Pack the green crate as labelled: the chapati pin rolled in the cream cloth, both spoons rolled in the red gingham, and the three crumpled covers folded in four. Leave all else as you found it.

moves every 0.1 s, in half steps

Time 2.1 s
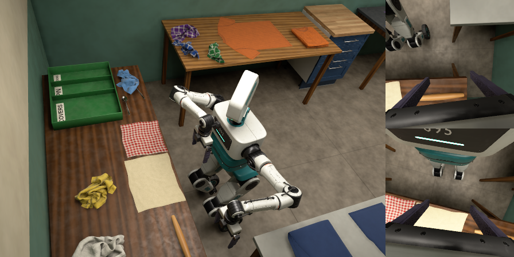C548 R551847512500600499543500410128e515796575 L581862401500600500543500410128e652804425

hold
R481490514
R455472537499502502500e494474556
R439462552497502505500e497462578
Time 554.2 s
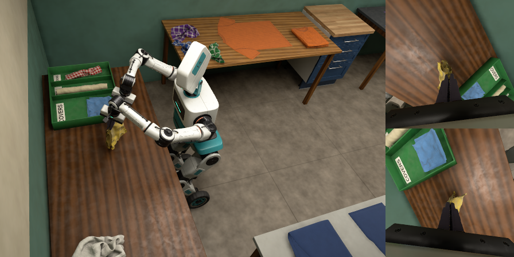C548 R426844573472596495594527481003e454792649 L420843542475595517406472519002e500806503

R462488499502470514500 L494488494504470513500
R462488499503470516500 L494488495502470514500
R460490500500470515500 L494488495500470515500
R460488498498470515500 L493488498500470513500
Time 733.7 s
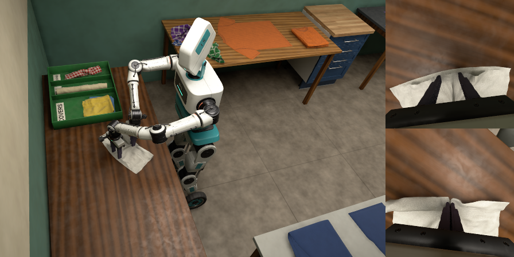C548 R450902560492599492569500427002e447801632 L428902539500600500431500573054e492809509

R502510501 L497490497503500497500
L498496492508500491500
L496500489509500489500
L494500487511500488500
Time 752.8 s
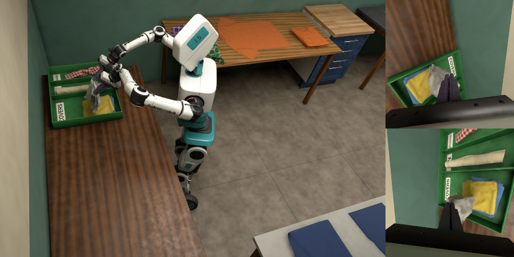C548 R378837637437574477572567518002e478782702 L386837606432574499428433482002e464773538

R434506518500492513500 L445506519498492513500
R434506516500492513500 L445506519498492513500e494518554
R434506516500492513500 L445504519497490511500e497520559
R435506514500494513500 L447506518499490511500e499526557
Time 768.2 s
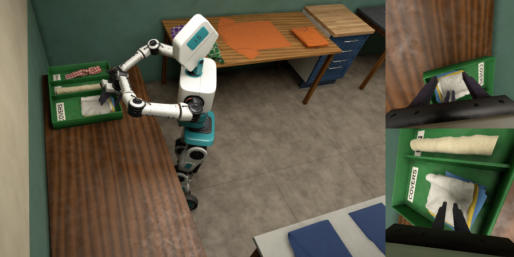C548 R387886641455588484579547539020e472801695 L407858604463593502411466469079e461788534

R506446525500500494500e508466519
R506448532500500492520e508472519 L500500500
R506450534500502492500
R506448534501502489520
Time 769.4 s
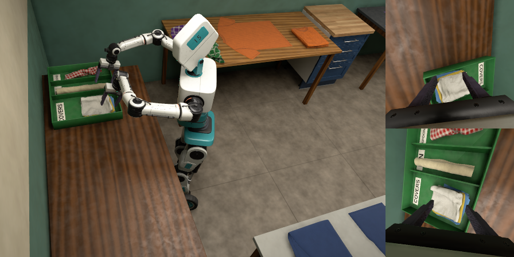C548 R390858657469594485586535538100e477788703 L407858604463593502411466469079e461788534

L528464504499496502532
L532458503497496503500
L532460503496496501540e506468505
L533460505498496501540
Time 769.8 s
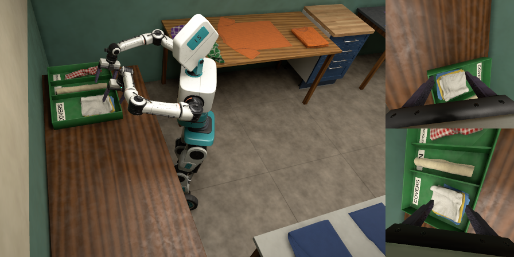C548 R390858657469594485586535538100e477788703 L414850604462592499413464467109e462782533

L530462503498496501500
L519476500
hold
hold
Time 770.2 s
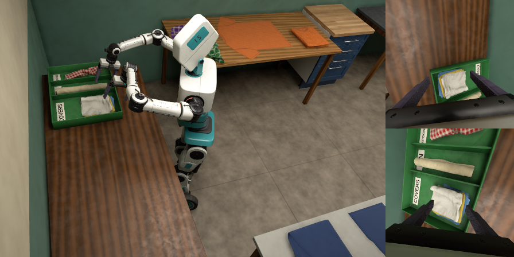C548 R390858657469594485586535538100e477788702 L418844605461592498414463466128e462779534

hold
R500486534503502503505e511486515
R501474565506502506511e525478534
R503468572507502508500 L501500502
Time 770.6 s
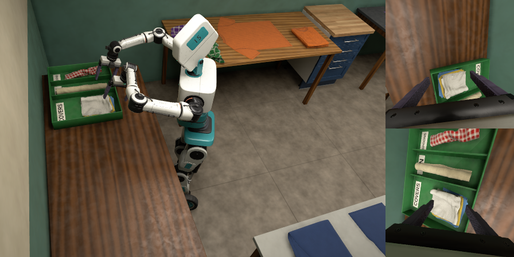C548 R390855664466593488585536538100e479786706 L418844605462592498414463466128e462779534

R503468572509502508516
R501468573509502508500
R503468570509502508506
R503470572509504508500
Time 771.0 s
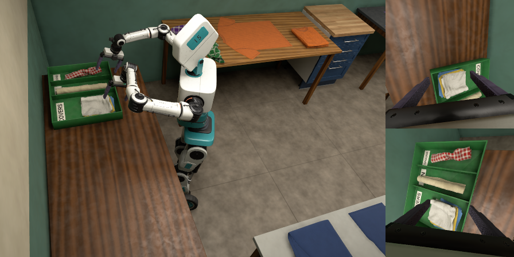C548 R390848680460591494583539539122e486783714 L418844605462592498414463466128e462779534

R503470572509504508505e530488529
R503468570509502508500e531484526
R501470566509502508500
R500484542
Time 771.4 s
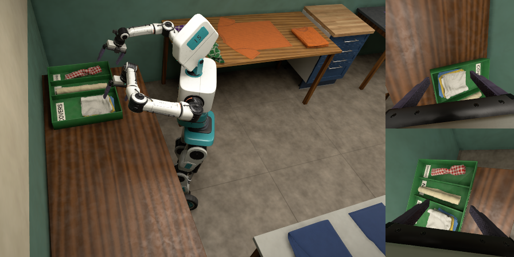C548 R391841696454589501582542540127e493781721 L418844605462592498414463466128e462779534

R500496513
R500500500
hold
R500500500501500502500
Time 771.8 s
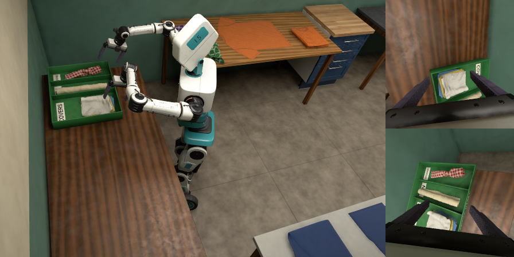C548 R391841698454589502582542540127e493781721 L418844605462592498414463466128e462779534

R500500500
hold
hold
hold
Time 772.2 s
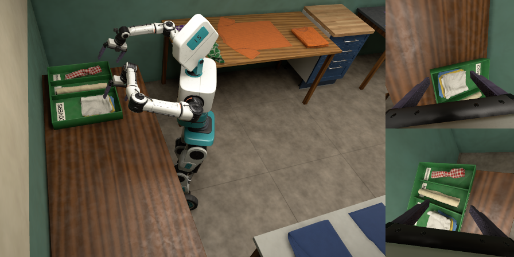C548 R391841698453588502581542540127e493781721 L418844605462592498414463466128e462779534

hold
hold
hold
hold
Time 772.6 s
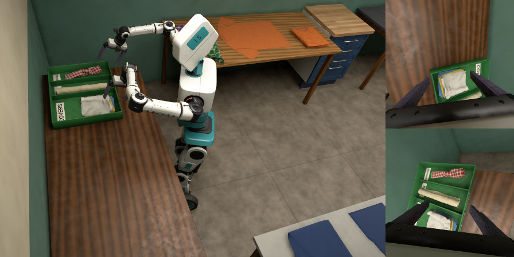C548 R391841698453588502581542540127e493781721 L418844605462592498414463466128e462779534

done
